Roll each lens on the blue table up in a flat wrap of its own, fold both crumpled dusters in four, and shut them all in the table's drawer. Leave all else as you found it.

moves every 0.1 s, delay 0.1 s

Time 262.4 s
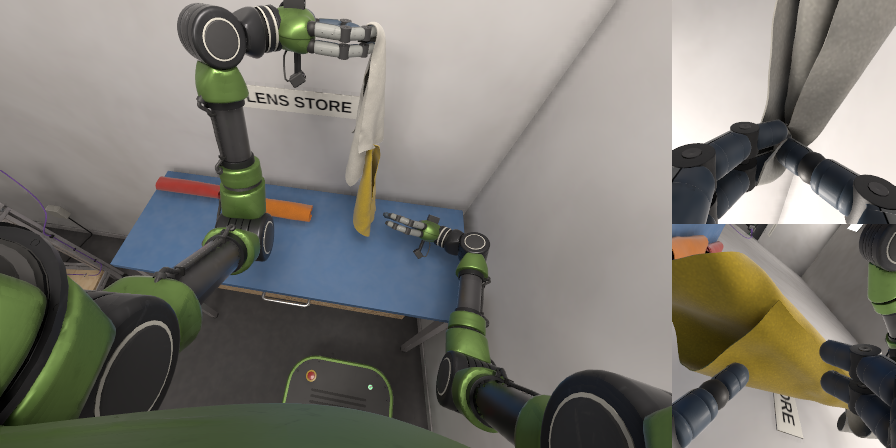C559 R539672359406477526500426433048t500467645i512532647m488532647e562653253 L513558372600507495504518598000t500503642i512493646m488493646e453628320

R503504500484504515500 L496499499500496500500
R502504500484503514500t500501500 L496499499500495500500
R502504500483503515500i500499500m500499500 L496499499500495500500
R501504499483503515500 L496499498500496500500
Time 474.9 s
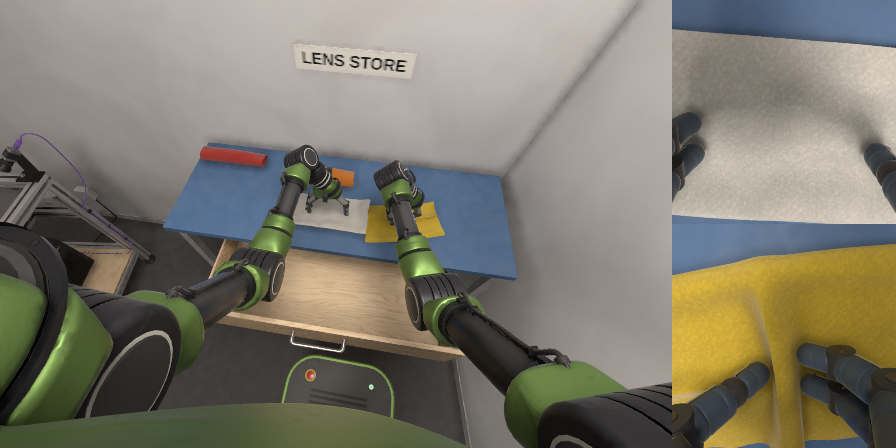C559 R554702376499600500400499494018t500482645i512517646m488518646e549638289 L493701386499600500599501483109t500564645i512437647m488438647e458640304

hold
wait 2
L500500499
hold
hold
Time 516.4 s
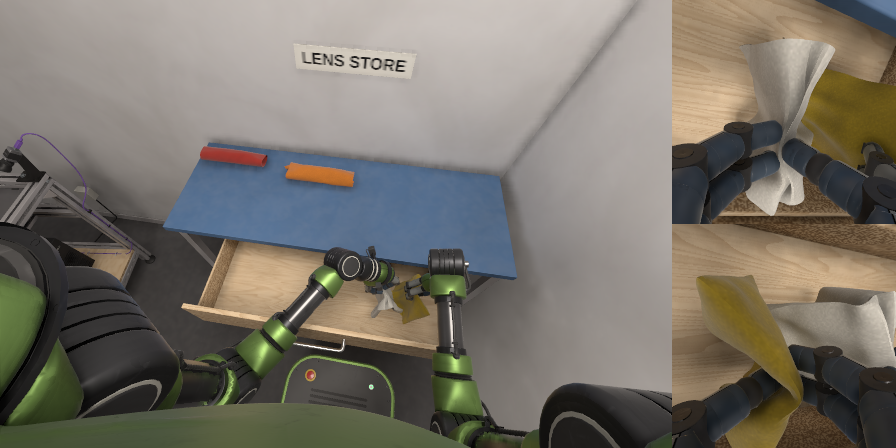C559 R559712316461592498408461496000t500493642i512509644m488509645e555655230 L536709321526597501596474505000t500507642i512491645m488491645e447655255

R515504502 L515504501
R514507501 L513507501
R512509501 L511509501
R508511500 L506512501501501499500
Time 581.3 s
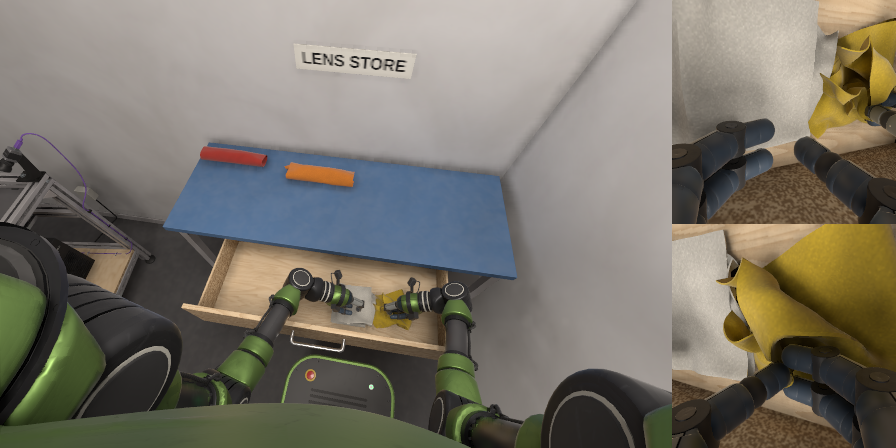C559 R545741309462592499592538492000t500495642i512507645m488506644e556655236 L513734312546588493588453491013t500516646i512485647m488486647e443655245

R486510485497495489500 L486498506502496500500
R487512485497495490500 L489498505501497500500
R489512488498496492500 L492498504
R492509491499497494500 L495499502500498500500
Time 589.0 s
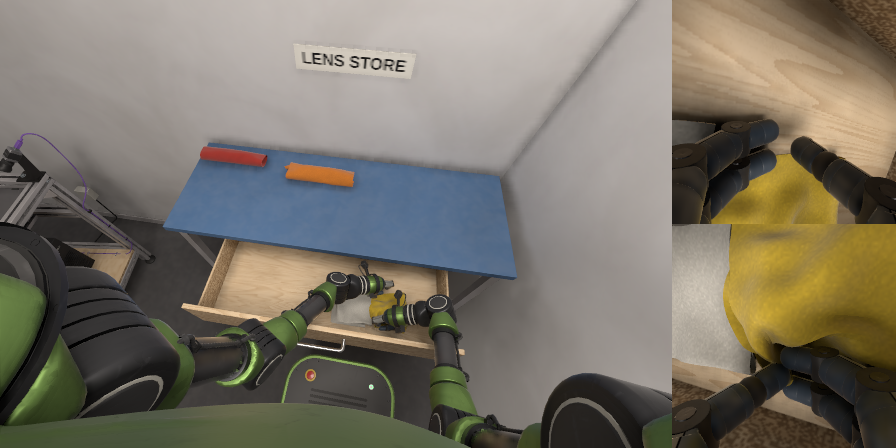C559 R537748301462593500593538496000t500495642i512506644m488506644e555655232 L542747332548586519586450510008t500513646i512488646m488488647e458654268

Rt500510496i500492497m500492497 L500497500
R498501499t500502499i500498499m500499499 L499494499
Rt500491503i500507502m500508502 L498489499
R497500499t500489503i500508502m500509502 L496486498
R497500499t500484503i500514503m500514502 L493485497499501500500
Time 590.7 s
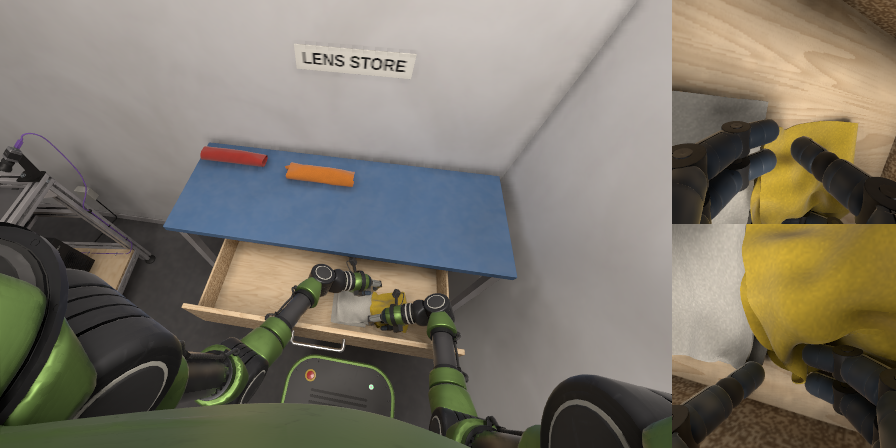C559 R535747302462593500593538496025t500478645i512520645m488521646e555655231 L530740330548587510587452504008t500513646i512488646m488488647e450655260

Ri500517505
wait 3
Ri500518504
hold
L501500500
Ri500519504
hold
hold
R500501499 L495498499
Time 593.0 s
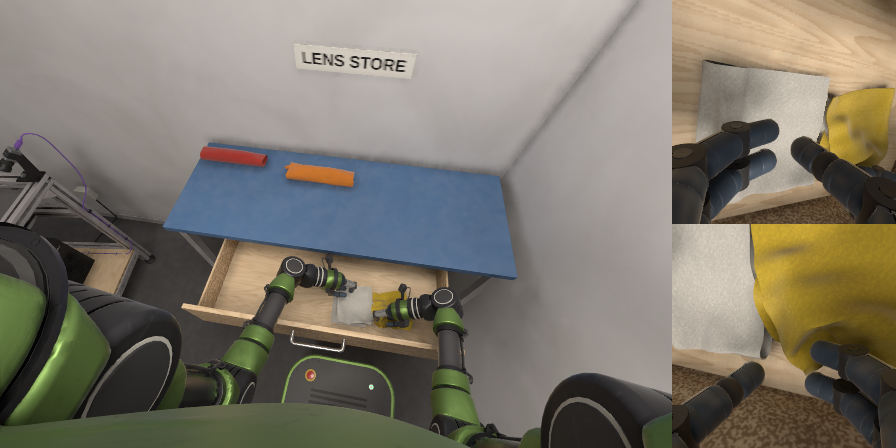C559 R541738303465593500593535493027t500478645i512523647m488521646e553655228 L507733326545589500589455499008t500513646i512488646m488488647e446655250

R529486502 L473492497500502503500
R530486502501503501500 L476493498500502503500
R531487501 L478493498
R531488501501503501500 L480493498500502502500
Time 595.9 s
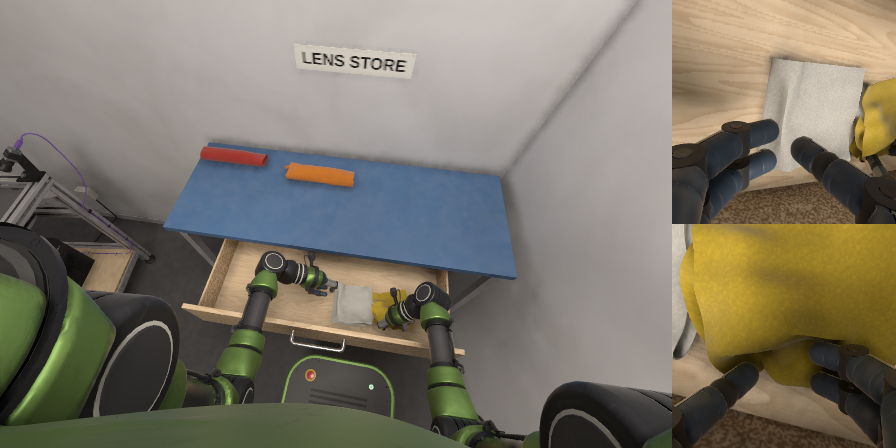C559 R548747302500600500597500525033t500474646i512525646m488525646e555655228 L493729325540591499591459496008t500513646i512488646m488488647e446655246

hold
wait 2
Rt500497500i500503501m500503501
hold
Rt500495500i500506501m500506501
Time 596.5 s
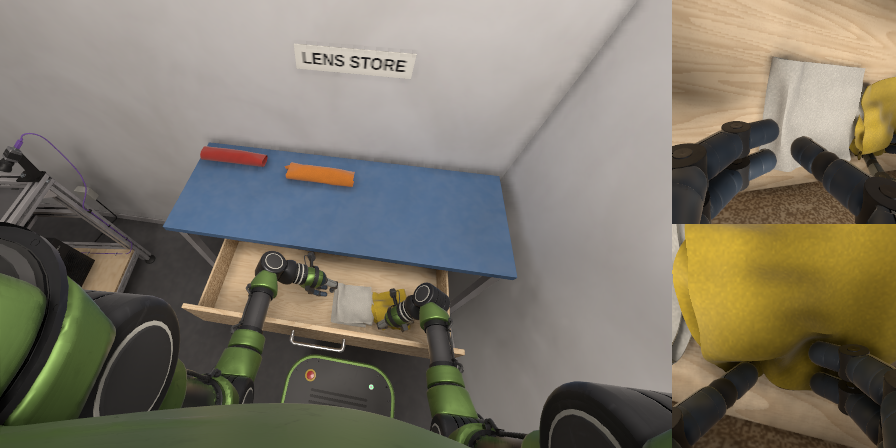C559 R548748302500600500597500526036t500472646i512525647m488525646e555655229 L493729325541591499591459496008t500513646i512488646m488488647e446655246

Ri500506500m500506500
R499500499t500497500i500507500m500508500
Rt500498500i500507500m500507500
R498500499t500497500i500508500m500508500
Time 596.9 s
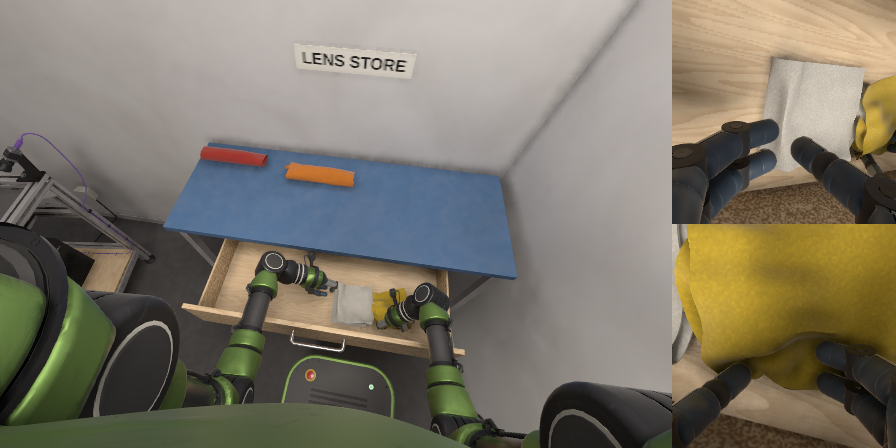C559 R548748302500600500597500525044t500469646i512530647m488530646e555655229 L493729325541591499591459496008t500513646i512488646m488488647e447655246

R498500499m500507500
R497500499t500496500i500507500m500508500
R497500498
Rt500496500i500506500m500506500
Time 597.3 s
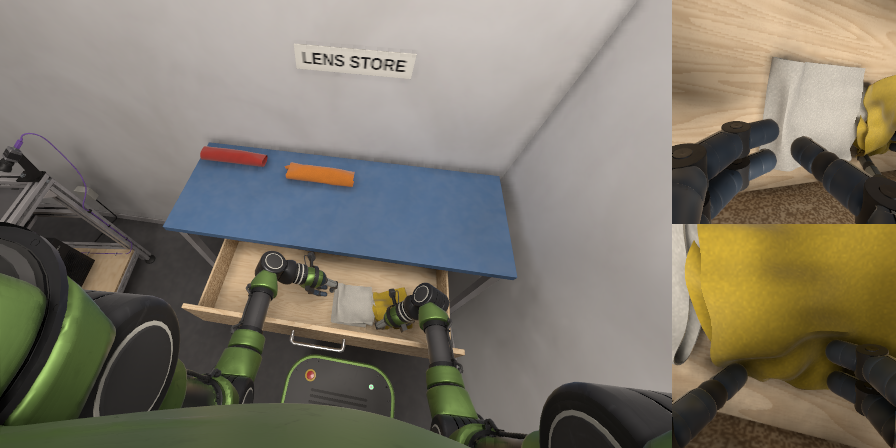C559 R547748302500600500597500525054t500466645i512537646m488537646e555655229 L493729325541591499591459496008t500513646i512488646m488488647e446655246

R498500498i500504500
R498500499m500502501
R498500499t500501500m500502501
R498500499t500506499i500496500m500496500
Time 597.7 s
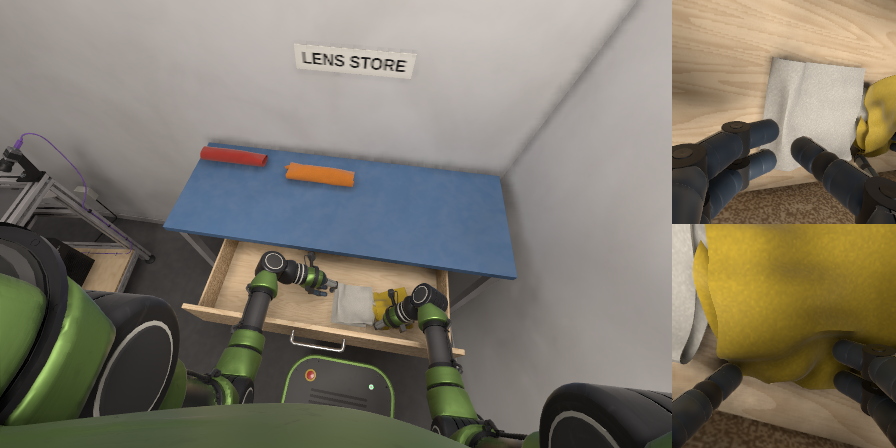C559 R546748301500600500597500525061t500463645i512540646m488541646e555655229 L493729325540591499591459496008t500513646i512488646m488488647e446655246

R498500499t500511498i500491499m500491499
Rt500515497i500487499m500487499
Rt500510498
R499500499t500505500
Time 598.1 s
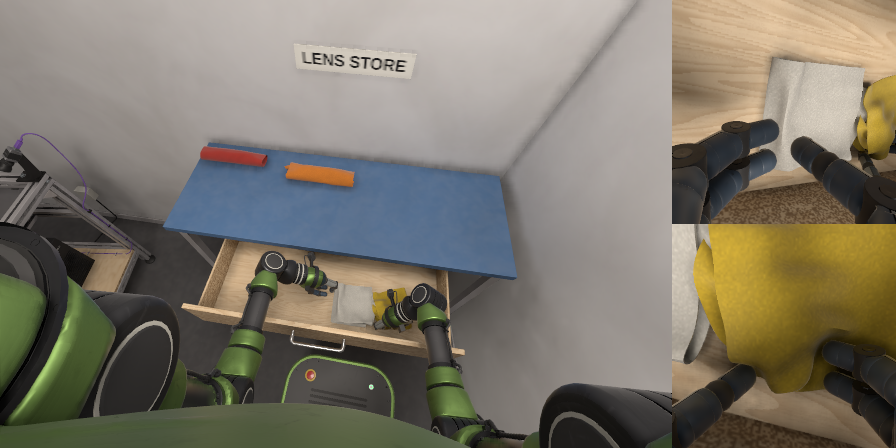C559 R546749301500600500597500525040t500475643i512532646m488532646e555655228 L493729325540591499591459496008t500513646i512488646m488488647e446655246

Ri500496500m500496500
Rt500500501m500498500
Rt500500501
Rt500499501i500500501
hold
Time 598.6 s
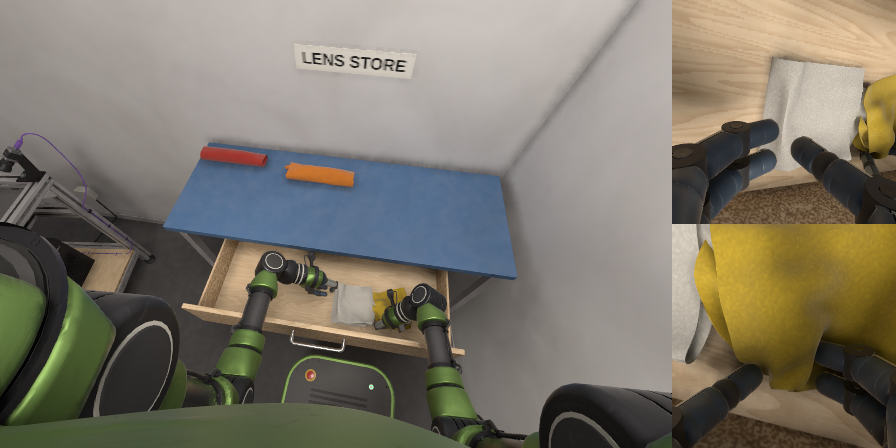C559 R546749301500600500597500525033t500477644i512527646m488528646e555655228 L493729325540591499591459496008t500513646i512488646m488488647e446655246

R500495499
R500490499
R501481499500502501500
R502473499500504502500m500500501
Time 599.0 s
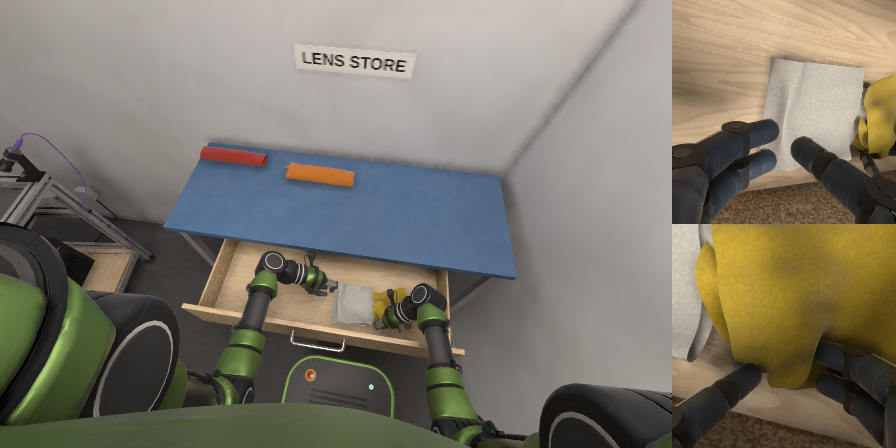C559 R546748301500600500597500525034t500476645i512528646m488528646e555655228 L493729325540591499591459496008t500513646i512488646m488488647e446655246

R506469501500509505500t500499501
R510467502500513508500t500490501i500505500m500505501
R517470504499516510500t500487501i500509500m500508500
R522473505499516510500m500508500
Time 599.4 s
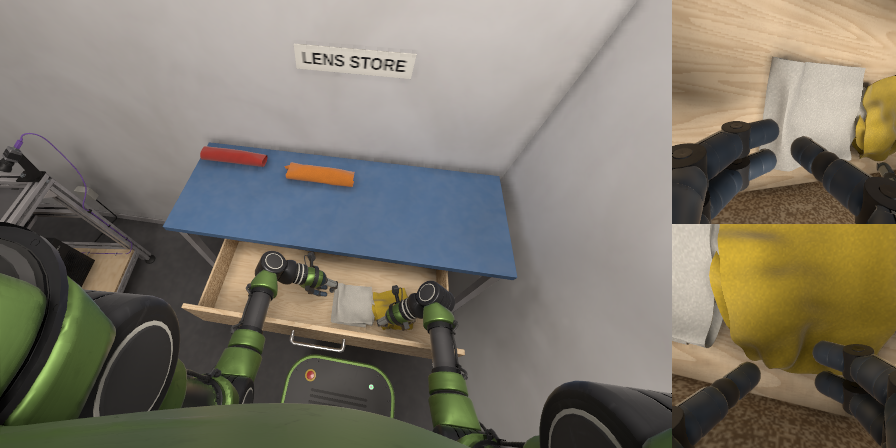C559 R547739301496600500598504518037t500474645i512528646m488529647e554654224 L493729325541591499591459496008t500513646i512488646m488488647e446655246

R527477507499515510500t500494500
R530480508500514509500
R532484508500513508500
R532486508500513508500
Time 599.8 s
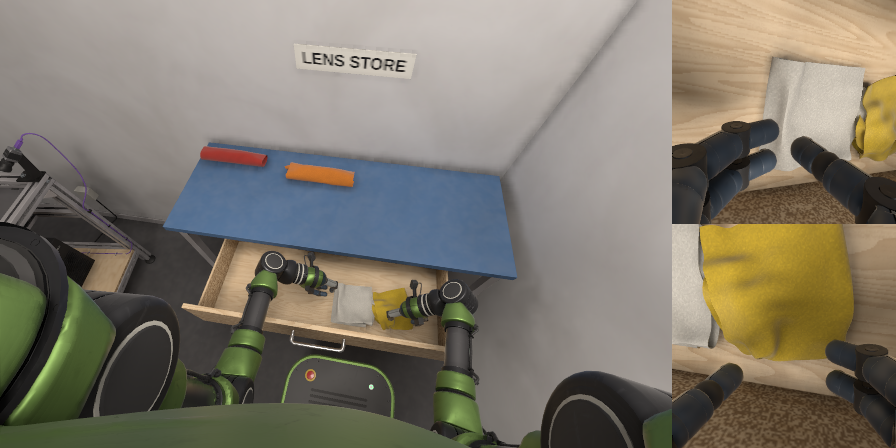C559 R554731303485599501599515502056t500463646i512536646m488536647e552654225 L493729325541591499591459496008t500513646i512488646m488488647e446655246

R528490507499510506500
R523493505499508505500
R515496503
hold
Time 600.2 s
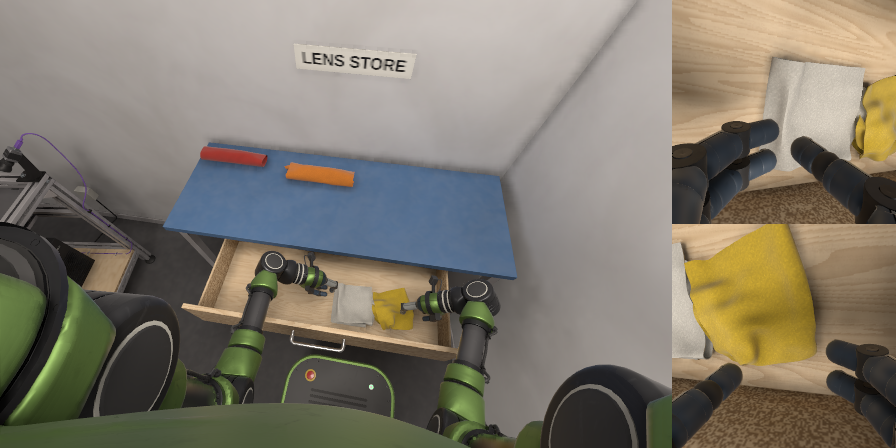C559 R563728306477597503597523490056t500463646i512536646m488536647e552655230 L493729325540591499591459496008t500513646i512488646m488488647e446655246

hold
hold
hold
R499495500503499498500 L499496498503502501500i500499500m500499500
R497490500506496496500 L498491498506505503500t500502500i500498500m500498500
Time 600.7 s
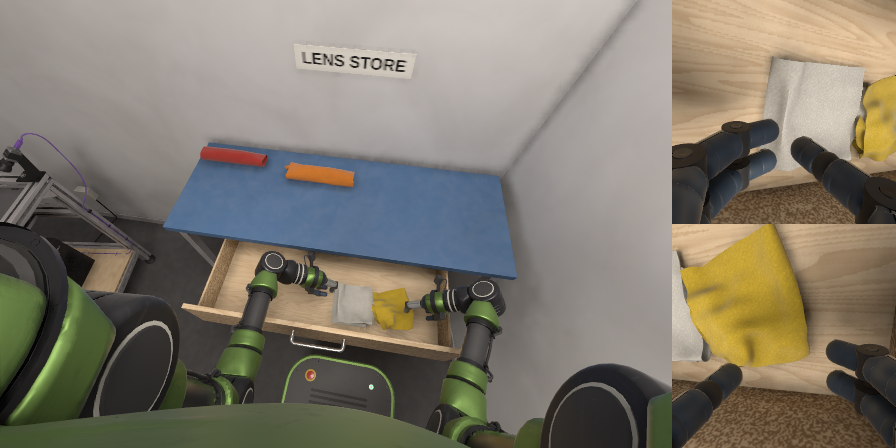C559 R565727306476597503596524488056t500463646i512536646m488536647e553655231 L493729325540591499591459496008t500513646i512488646m488488647e446655246

R495483499511493493500 L497484497512508506500
R494478499515490491500 L496478497516511508500t500503500i500497500m500497500
R493475499517489489500 L495475496519513509500i500498500m500498500
R493474500519488488500 L495474497520515510500t500502500i500497500m500497500
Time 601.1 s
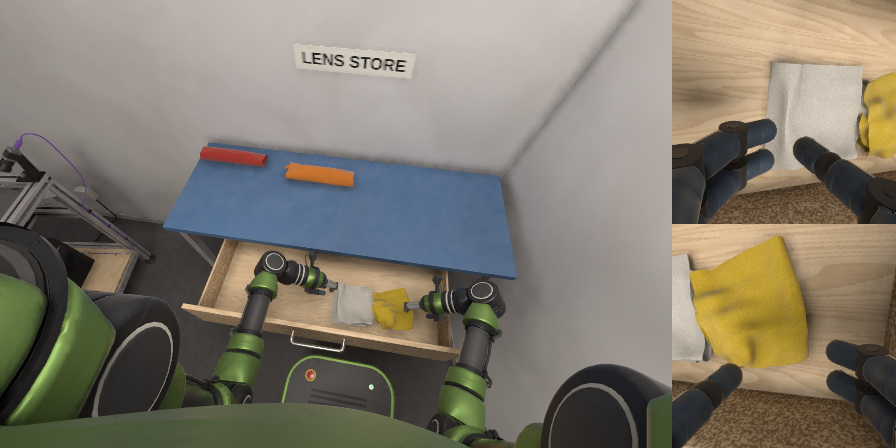C559 R564724306481598510598519495056t500463646i512536646m488536647e550655226 L492725324536593505593465486012t500515646i512486646m488486647e446654242

R494475501519488488500 L495475497520515510500i500498500
R494476502519487488500 L495476498520515511500t500502500i500498500m500497500
R494477503519488488500 L495477498521515510500t500502500i500498500m500498500
R493478503518487488500 L496478498521515511500t500503500i500498500m500498500
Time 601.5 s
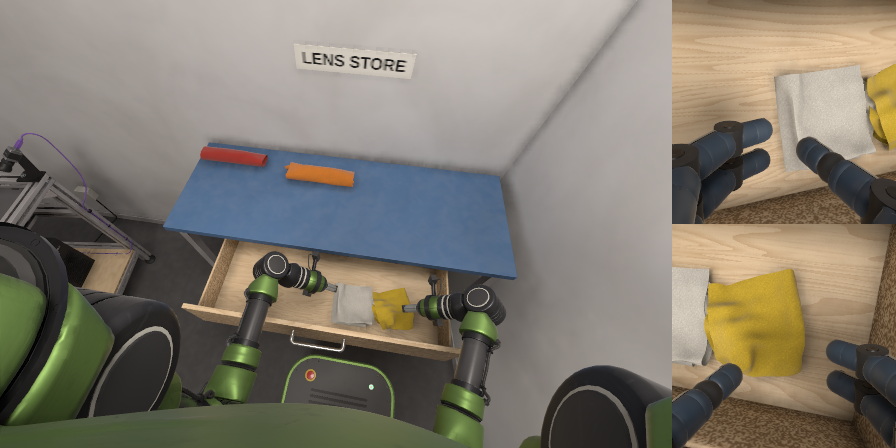C559 R563716308491596528599506511056t500463646i512536646m488536647e547653217 L490717325528594520592480465017t500517646i512483646m488483647e444653236

R493480503516487487500 L496479499520515511500i500498500
R494480504514486486500 L496479499518515513500t500502500i500498500m500498500
R494481505512485484500 L496480501517516514500i500498500
R494482506511485483500 L497481502517516515500t500502500i500497500m500497500
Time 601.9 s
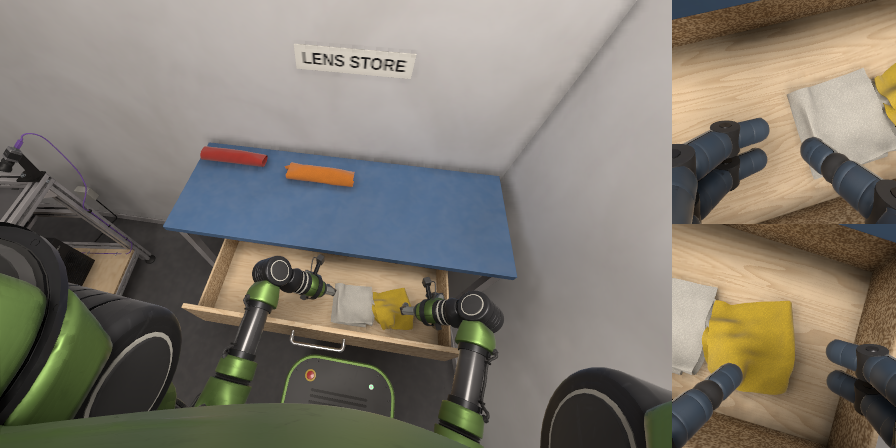C559 R561709309499590544596489524056t500463646i512536646m488536647e545651210 L489711325522591536586500449022t500520646i512481646m488481647e441652230

R494483508510485483500 L497482504517516515500i500498500m500498500
R494484508509485482500t500499500 L497482505516515515500t500503500i500498500m500497500
R495484509509485482500 L497483506516515515500
R495484510510485482500 L498483507516515515500t500502500i500498500m500498500
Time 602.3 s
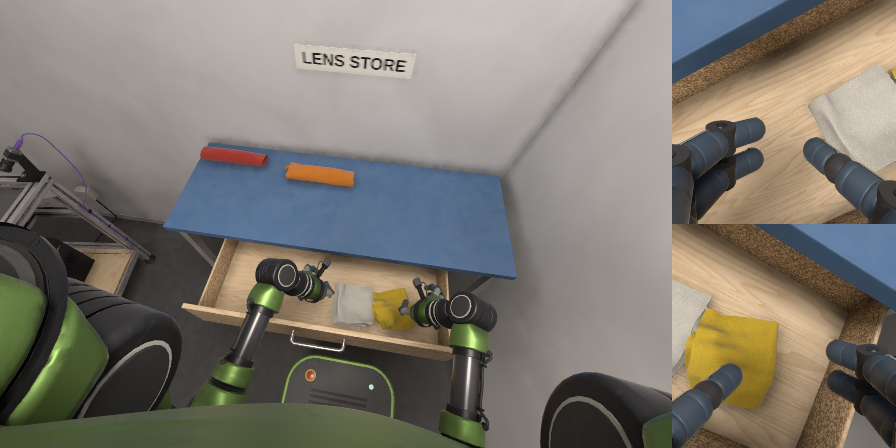C559 R559704312507584554588469537056t500463646i512536646m488536647e547649205 L488705326515586549574523437026t500522646i512479647m488479647e438651228

R495485511510485483500 L498484508517516515500i500498500
R495485512510485483500i500501500m500501500 L498484509517516516500t500502500i500497500m500498500
R495486513509485482500 L498484510517516516500
R495486513509485482500 L498485510516516516500t500503500i500497500m500497500
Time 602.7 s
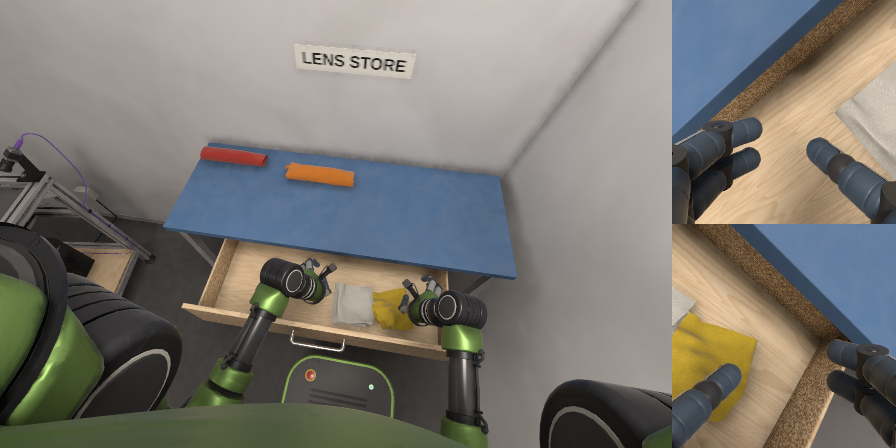C559 R558699315513576564573449546057t500462646i512536646m488536647e551649203 L487700329511578562557546432030t500524646i512477647m488477647e435650228

R495486513509485482500 L498486511516515515500
R496487513509485482500t500499500i500501500m500501500 L498486511516515515500t500502500i500498500m500498500
R496487513509485482500 L499487511516515515500
R496488514510485482500 L499487510516516515500t500502500i500498500m500498500
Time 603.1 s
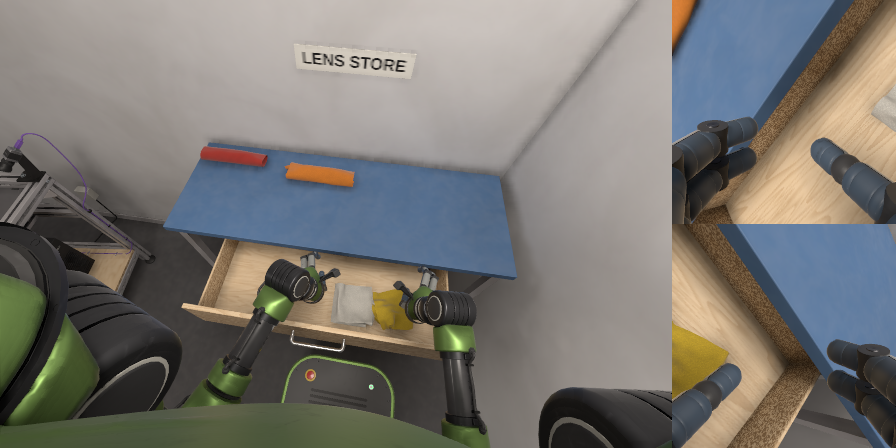C559 R556695320515567573554432550058t500462646i512537646m488537647e555649202 L486695333510568573537565434036t500527646i512474647m488474647e432650228

R496488514509485482500 L499488510516516516500
R496488513508485482500t500499500i500501500m500501500 L500488510515516516500t500502500i500498500m500498500
R497488513503484481500 L500488511511516518500
R498487514499484480500 L500487512506516519500t500502500i500498500m500498500
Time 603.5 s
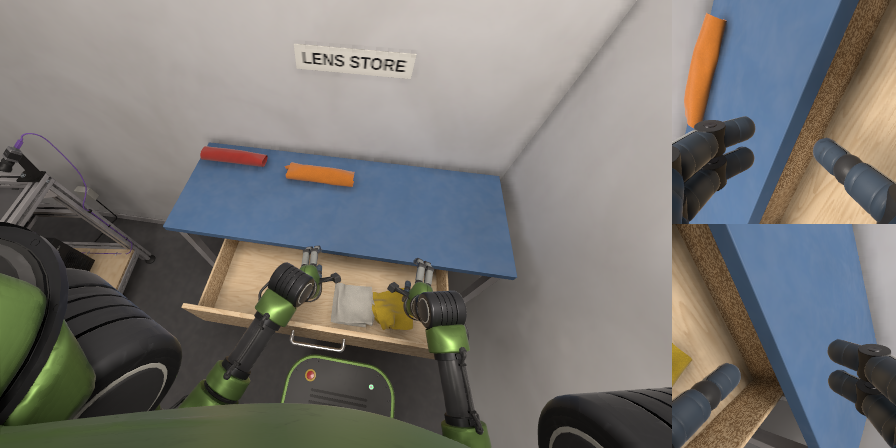C559 R555691324515556581531419550059t500461646i512538646m488538647e558649202 L486691336513557581514580442040t500529646i512472647m488472647e430650228

R498487515495484480500 L500486513503516521500
R498487516494484480500t500499500i500501500m500501500 L500486514501516522500t500502500i500498500m500498500
R497487515493484479500 L501486515500516522500
R497486515493484479500 L501487515500516522500t500502500i500498500m500498500
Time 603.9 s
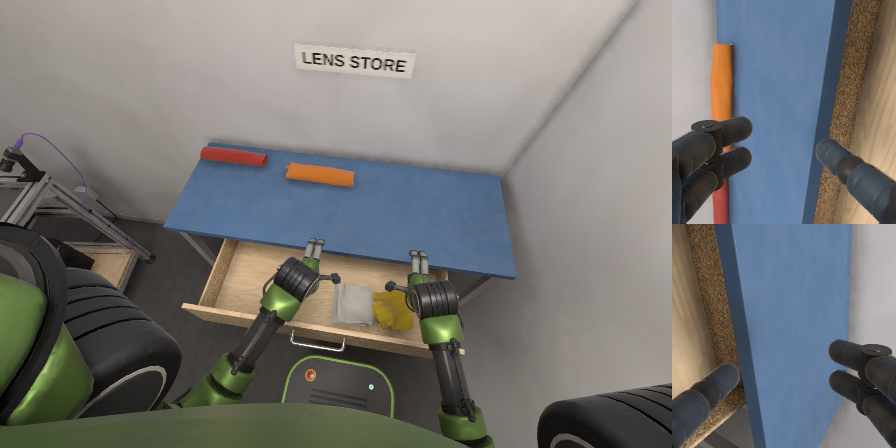C559 R555687329512555582505417555060t500461646i512538646m488538647e560651208 L486687340516555582487584447043t500531646i512470647m488470647e432651233

R497486515493484479500 L501487515500516522500
R498487515494485480500 L501488514500515521500
R498491511495489485500 L501491510500511516500
hold
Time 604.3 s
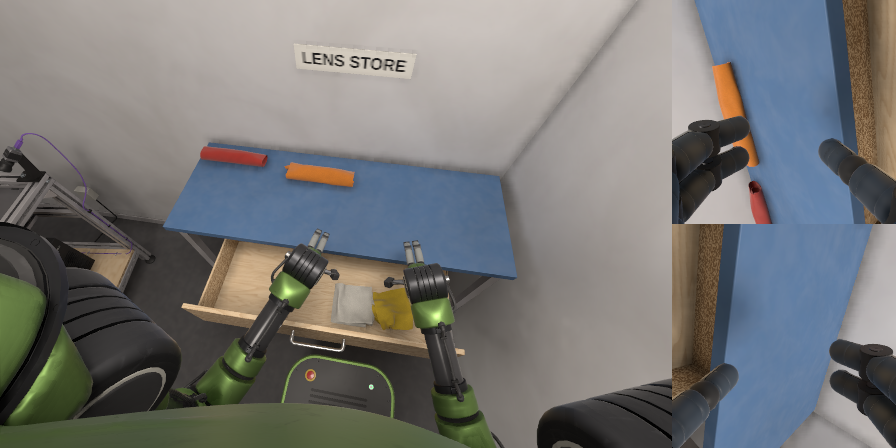C559 R554683333510559580476423560061t500460646i512539646m488539647e560653216 L487683345517559579459577452047t500533646i512469647m488469647e436653239

hold
hold
R500499499
hold
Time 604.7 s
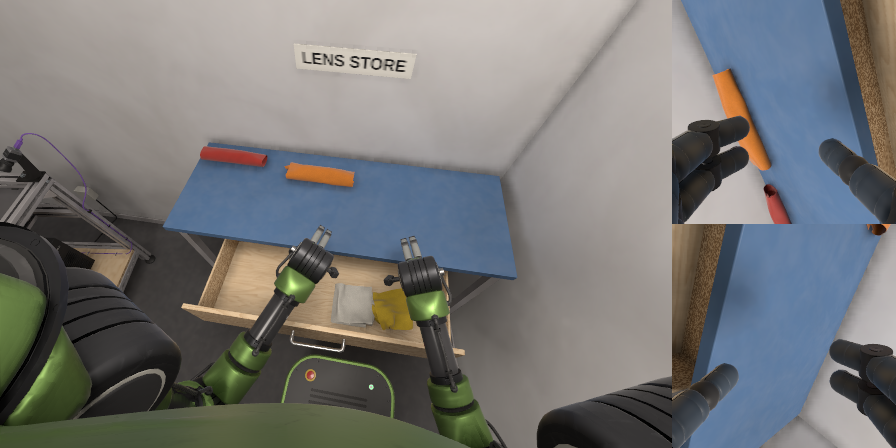C559 R553682335511560579467427560061t500460646i512539646m488539647e560654219 L487682346516560578450573454047t500533646i512469647m488469647e438654242

R500499500500499499500i500501500m500501500 L500498500500501501500t500501500i500499500m500499500
R499496504498495494500 L500496504500505507500
R499493509496490488500 L501493509500510513500t500502500i500498500m500498500
R498490513495486483500 L502491513500513518500
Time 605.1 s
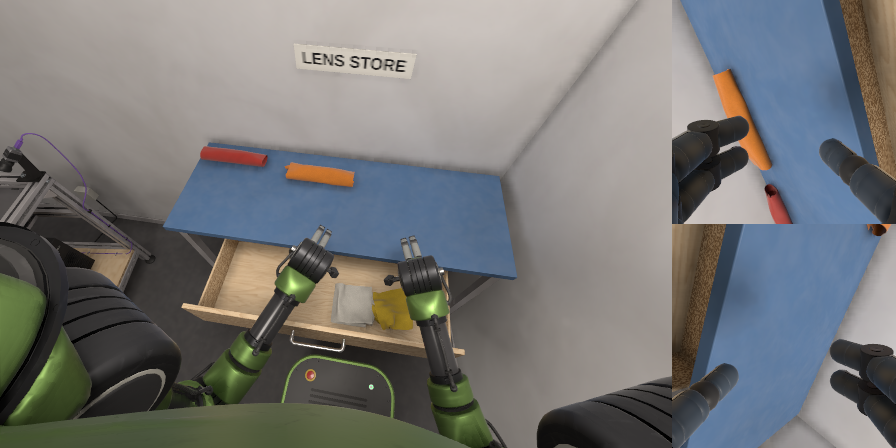C559 R553682336510560579466428560062t500460646i512539646m488539647e560654220 L487682346516560578448573455048t500533646i512468647m488468647e438654242

R498490516494485480500t500499500i500501500m500501500 L502490516501515521500t500502500i500498500m500498500
R497491516493484479500 L502491516500516522500
R498492517493484479500 L502492516501516522500t500502500i500498500m500498500
R497493516493484479500 L502493516500516522500
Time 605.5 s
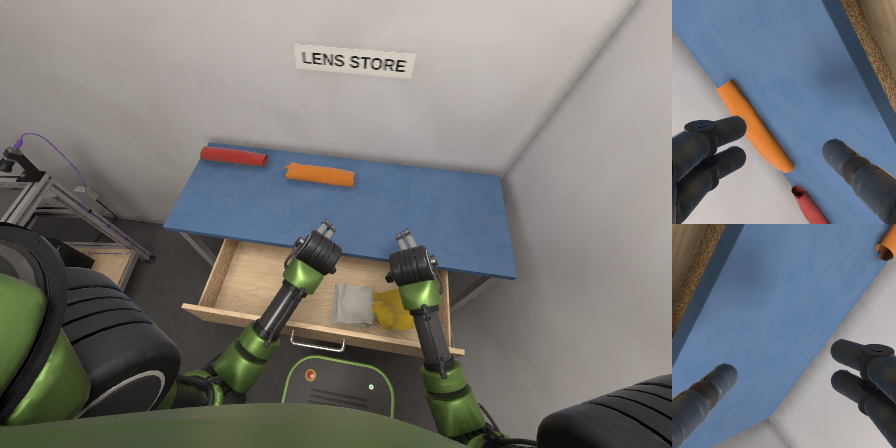C559 R553679340510563577444440557063t500459646i512540646m488540647e559655226 L487679351515563576429560464051t500535646i512466647m488467647e442655247

R498495516493484479500t500499500i500501500m500501500 L502495515500516522500t500502500i500498500m500498500
R498496516493483481500 L503496516499517521500
R498498516492481483500t500499500 L503498515498519519500t500502500i500498500m500498500
R498498516491480485500t500499500 L503498516496520518500
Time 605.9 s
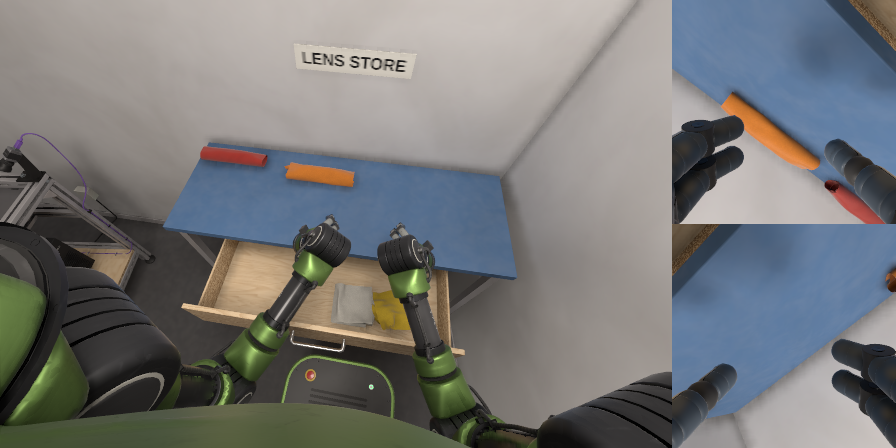C559 R552678345511567573423459549064t500459646i512540646m488540647e557655233 L488678356513567573412541478055t500537646i512465647m488465647e445655252

R498499515489480485500 L502498515495520517500t500502500i500498500m500498500
R499498516489479486500 L503498515494520516500
R499498516489479486500t500499500i500501500m500501500 L504498515494521516500i500498500m500498500
R499498516489479487500 L504499515494521516500
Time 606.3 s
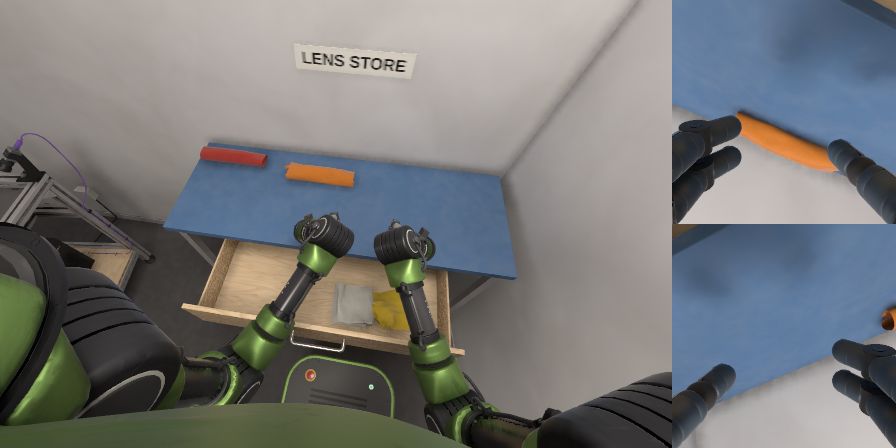C559 R552678350507573568409477534065t500458646i512540646m488540647e555655238 L489677361515573567403523497058t500539646i512463647m488463647e448655257

R499498516489479487500 L504498515494521516500t500502500i500498500m500498500
R499499516489479487500 L505499515494521516500
R498499516489479487500t500499500i500501500m500501500 L506498515494521516500i500498500m500498500
R498499516489479486500 L506498515494521516500
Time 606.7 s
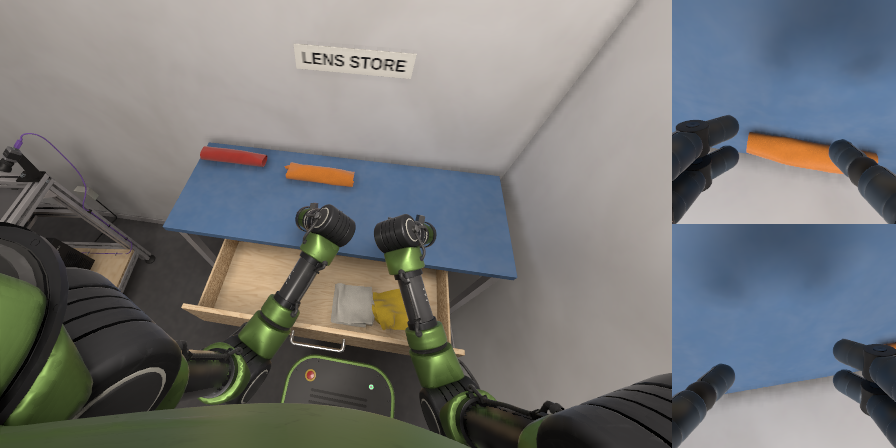C559 R551677355503580560401493514066t500458646i512541646m488541647e554655244 L490677365517580558402507518061t500540646i512461647m488462647e452655261

R498498517489479486500i500502500m500501500 L506498516494521516500t500502500i500498500m500498500
R498498518489479487500m500501500 L506499516493521516500
R497498518489479487500 L507499516493521516500i500498500m500498500
R497499518489479487500 L508499517494521516500
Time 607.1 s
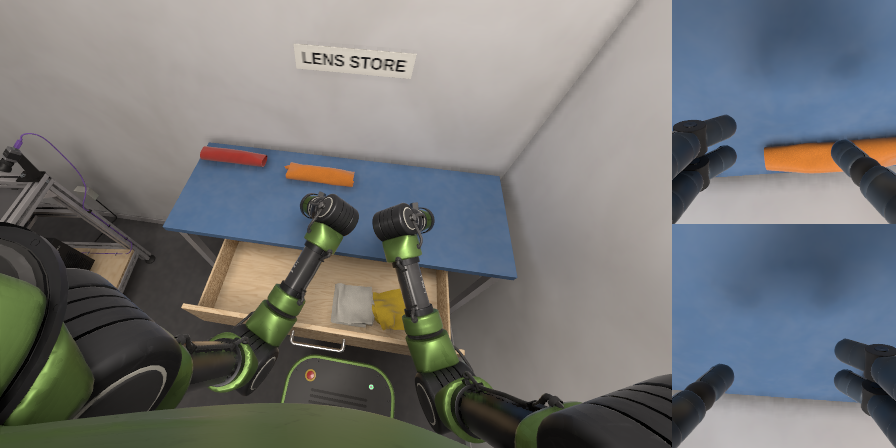C559 R551677360503587550401508491068t500457646i512542646m488542647e552654250 L492677370514586548409492540065t500542646i512460647m488460647e455654266

R497499519489479487500t500499500m500502500 L508498517494521516500t500502500i500498500m500498500
R497499519490478489500 L508498517495522514500
R496498520491477491500t500498500i500501500 L508498517495523512500t500502500i500498500m500498500
R495499520493476494500 L509499518495525508500
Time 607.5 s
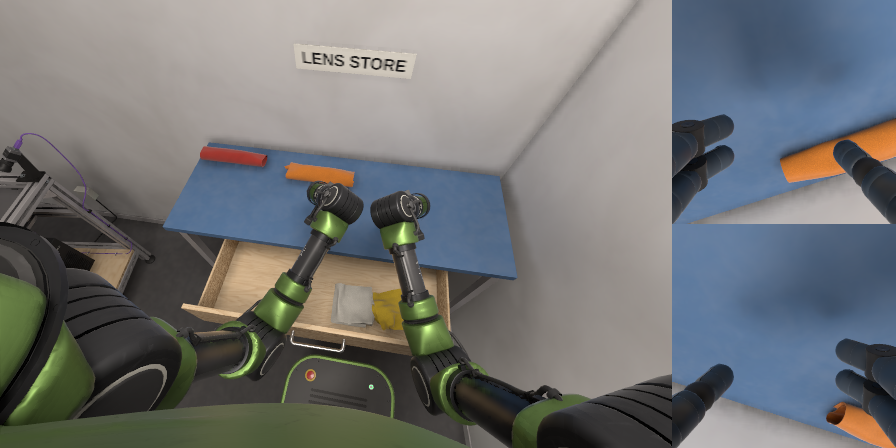C559 R550677366504592540407518468069t500456646i512543646m488543647e551653257 L495677375509591539422482560068t500543646i512458647m488458647e459653272

R494499521494475496500t500498500i500502500m500501500 L510500519495526506500t500502500i500498500m500498500
R494500522494474498500 L511500520495526504500
R493501523494473499500i500502500m500502500 L513501520495526503500t500502500i500498500m500498500
R492501524494473499500t500499500 L514501520495526503500
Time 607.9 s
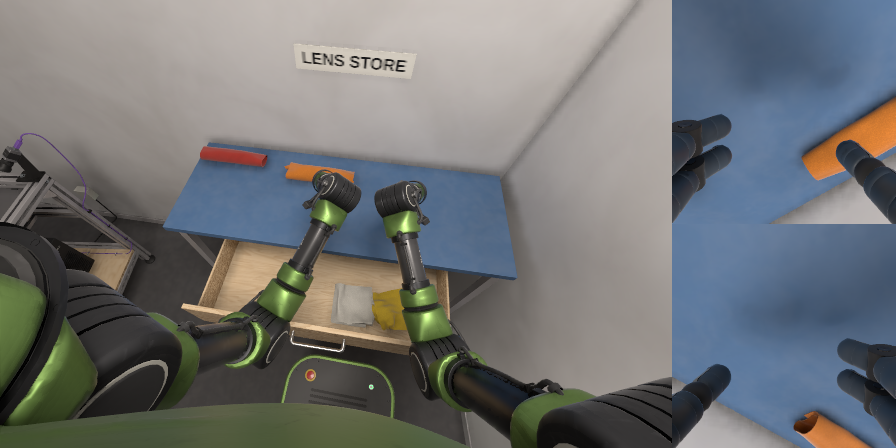C559 R548678373500594533420520443072t500455646i512544646m488544647e551651262 L498678381511594531443480580071t500545646i512456647m488457647e460651277

R492502525494473499500t500498500i500502500m500502500 L516501520495527502500t500502500i500498500m500498500
R491502525495474499500 L517501521495527502500
R490502526495474500500m500502500 L518502521494527502500t500502500i500498500m500498500
R489502526495474500500m500501500 L519502522495526503500
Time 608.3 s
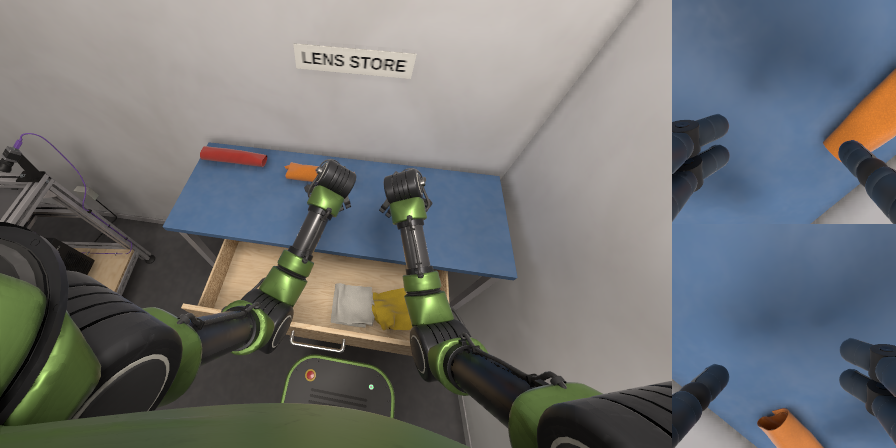C559 R545679380493597525440516421075t500453646i512546646m488546647e551649269 L503678387515596522469484594075t500547646i512455647m488455647e462649284

R489502526494474500500 L518502522495525503500
R491501522495478499500 L516501518496522502500m500499500
R493500517497483500500 L512500514497517501500
R495500510498490500500 L507500508
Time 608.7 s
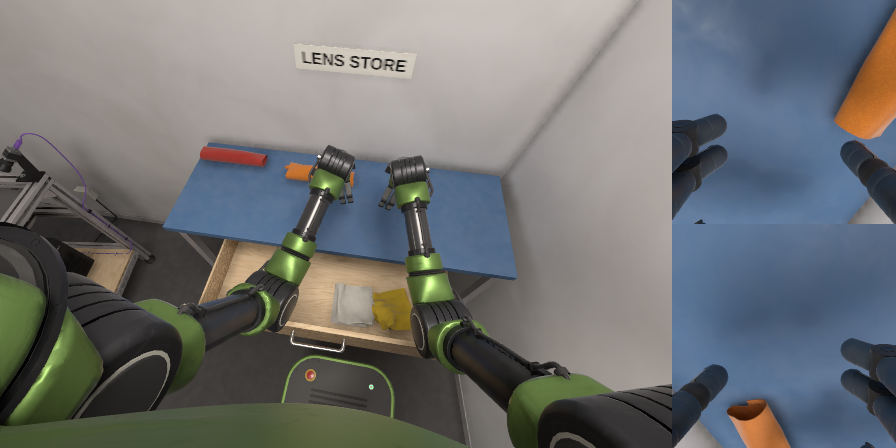C559 R542680388488598516464510407076t500453646i512546646m488546647e551645278 L509680394516598511496489599077t500548646i512454647m488454647e465645293

hold
R499499500500498500500
R500499499 L500498499500501500500
hold
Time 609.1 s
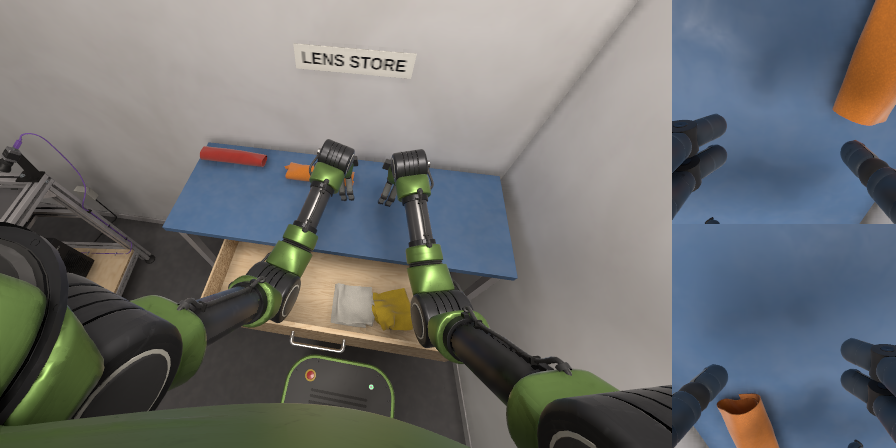C559 R541680391487598513472508404076t500453646i512546646m488546647e551643282 L510680396517598508504491599077t500548646i512454647m488453647e466643296

L500499499
hold
B500501500
B501508500
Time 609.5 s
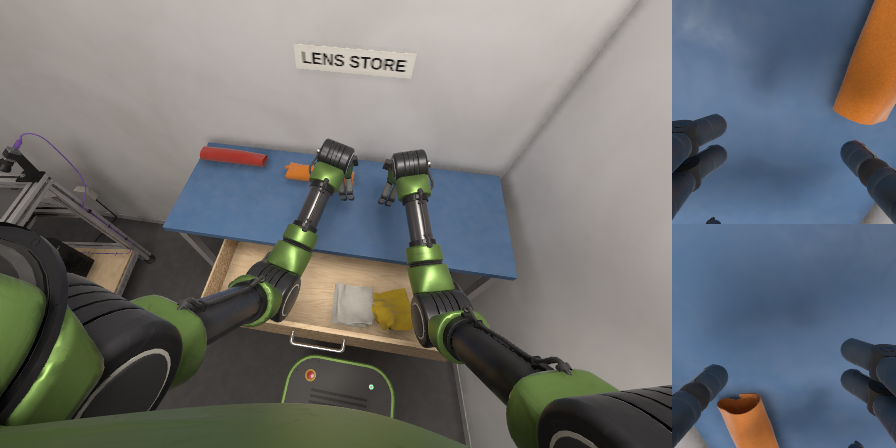C559 R541680391486598513472509404076t500453646i512546646m488546647e551643282 L510680396517598508505491599077t500548646i512454647m488453647e466643296

B504520501
B506535501
B509547502
B510557502
